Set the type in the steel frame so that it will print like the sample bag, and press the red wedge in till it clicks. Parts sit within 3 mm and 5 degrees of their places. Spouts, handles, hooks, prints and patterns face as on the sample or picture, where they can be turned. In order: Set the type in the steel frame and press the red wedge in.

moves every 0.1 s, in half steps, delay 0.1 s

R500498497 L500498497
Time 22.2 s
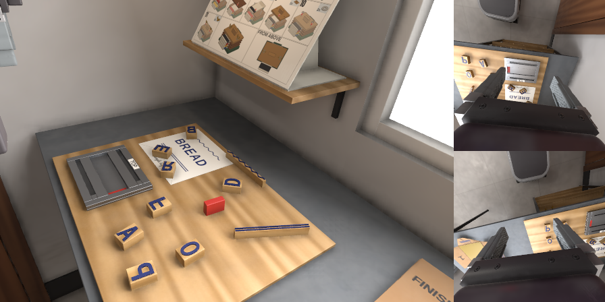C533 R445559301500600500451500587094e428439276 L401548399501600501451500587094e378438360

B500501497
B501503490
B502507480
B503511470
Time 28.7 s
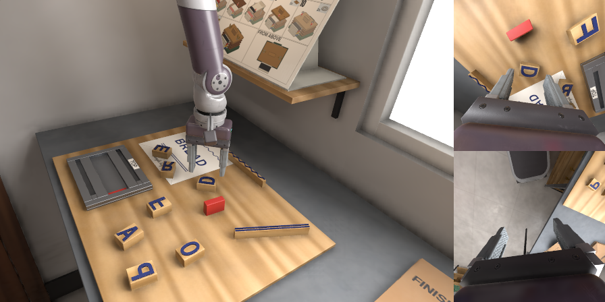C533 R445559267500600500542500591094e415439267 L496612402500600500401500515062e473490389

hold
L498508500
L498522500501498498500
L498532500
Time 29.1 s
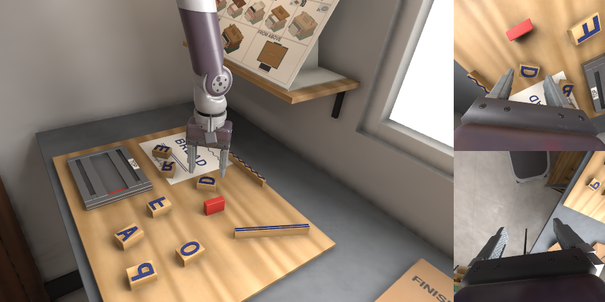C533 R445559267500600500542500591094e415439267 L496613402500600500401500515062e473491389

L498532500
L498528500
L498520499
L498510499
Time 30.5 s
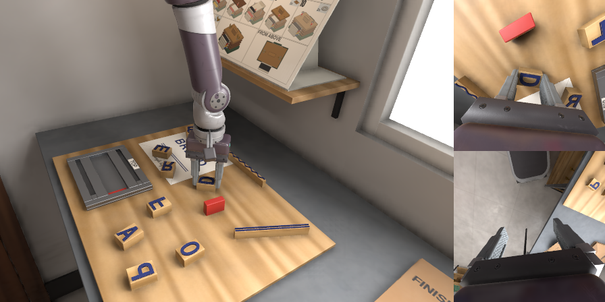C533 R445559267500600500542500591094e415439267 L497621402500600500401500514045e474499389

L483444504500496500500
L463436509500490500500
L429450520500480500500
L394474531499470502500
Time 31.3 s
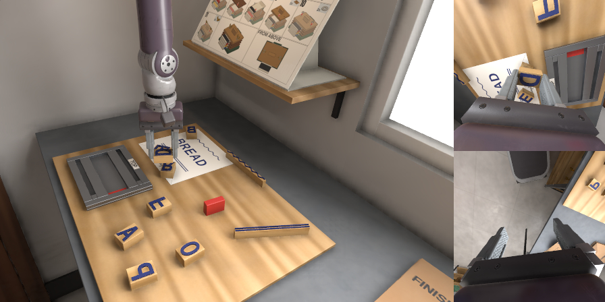C533 R445559267500600500542500591094e415439267 L466608412501600501401501483045e460482403

L376498538500464500500e406498567
L375500536500464502500e400502561
L380504533500466502500e398508555
L394510529500470502500e406514545
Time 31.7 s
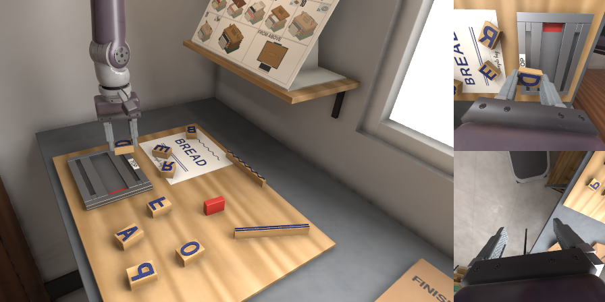C533 R445559267500600500542500591094e415439267 L439608420501600500409501458045e441481417

L429520520500478502500e438522530
L461524510500488502500
L486514503
L496504499
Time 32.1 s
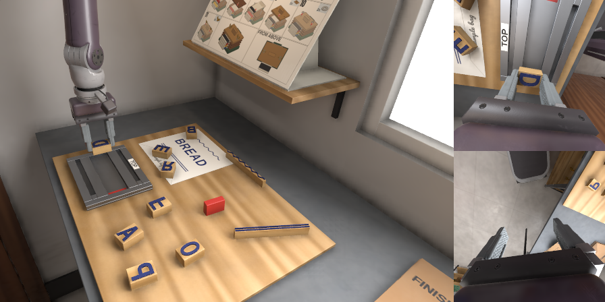C533 R445559267500600500542500591094e415439267 L426612424500600500416500446045e427485425

hold
L500498498500498500500
hold
hold
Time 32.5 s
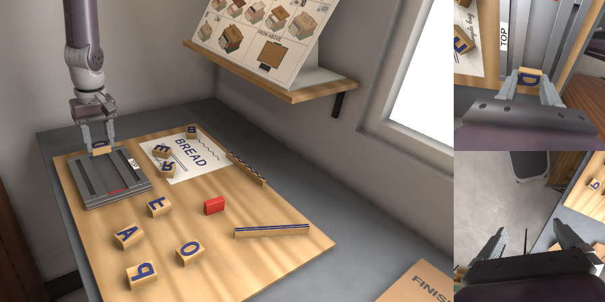C533 R445559267500600500542500591094e415439267 L426612424500600500416500446045e426486425

L492502502
L487504505
L489504505
L494506501
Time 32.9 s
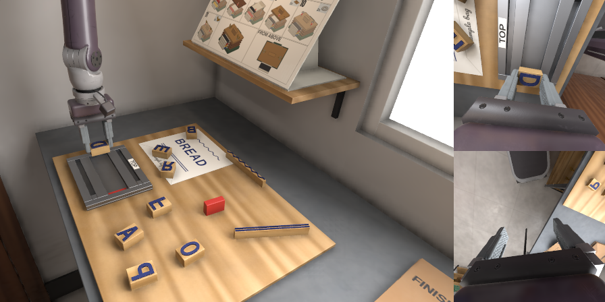C533 R445559267500600500542500591094e415439267 L424613425500600500416500446045e425486425

L496508499
L498510499
L500514498502500500500
L500516498
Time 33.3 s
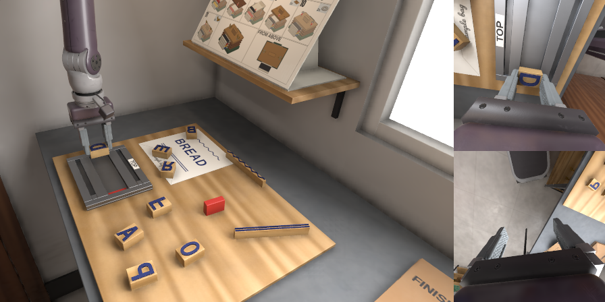C533 R445559267500600500542500591094e415439267 L424615425500600500416500446045e424488426

L500514498
L498510499
L498506499
hold
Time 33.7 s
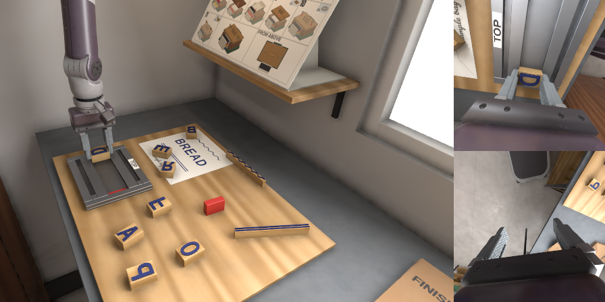C533 R445559267500600500542500591094e415439267 L424619425500600501416500446045e424492426

L500498498
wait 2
L498502499
L498506500
L497504503
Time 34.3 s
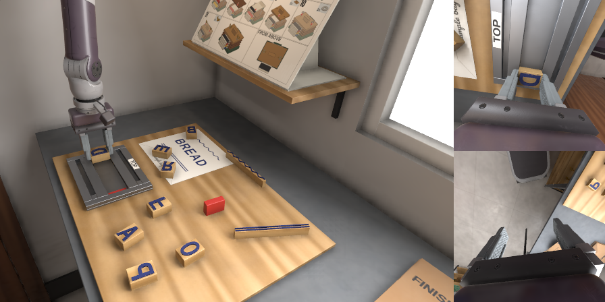C533 R445559267500600500542500591094e415439267 L424619425500600501416500446045e424492426

L497500503
hold
L498500500500498500514
hold
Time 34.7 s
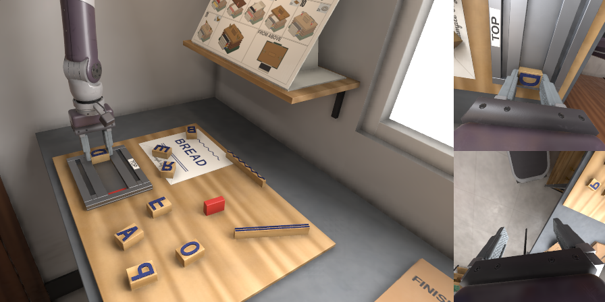C533 R445559267500600500542500591094e415439267 L423620426500600501416500446045e424493426

L500498500500500500500
L500498498
hold
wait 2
L500482498
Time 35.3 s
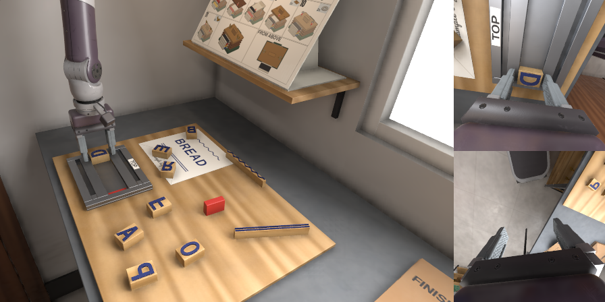C533 R445559267500600500542500591094e415439267 L423620426500600500416500445059e424493427

L501468496
L511460477500498500500
L524460450500496500500
L539474420500492500500
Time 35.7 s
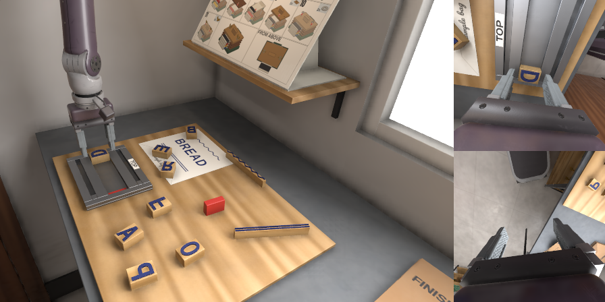C533 R445559267500600500542500591094e415439267 L424615424500600501417500445059e425488425

L552488398500492500500
L558496386500492500500
L557498384500490500503
L558498386500490498500
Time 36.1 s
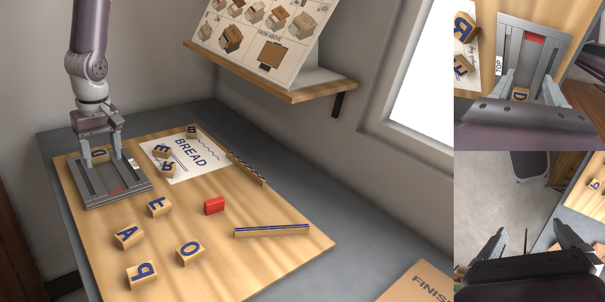C533 R445559267500600500542500591094e415439267 L435611404499600501420500440059e443486416

L558498386500490498500
L555500385498490499500
L556500387498490499500
L551502394500492498500
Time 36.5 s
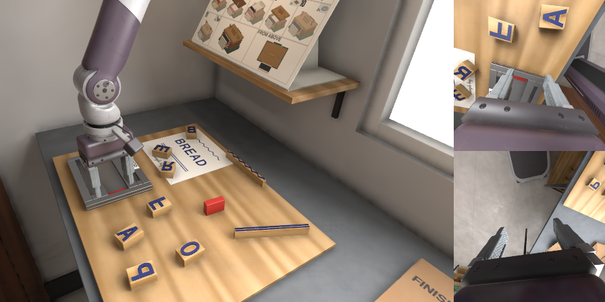C533 R445559267500600500542500591094e415439267 L448611380499600501425500434062e468489391

L547506408500494498500
L533512434498494499500
L517514463
L506510484498498499500
